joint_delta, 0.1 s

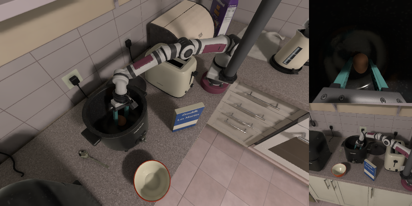R joints -52 71 35 -6 70 47, 354 528 85, 1 33 -95, 34 89 31, 46. Camera 51 740 726, 26 -49 -83, -89 -45 -1

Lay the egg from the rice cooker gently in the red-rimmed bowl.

R500500500500500500498
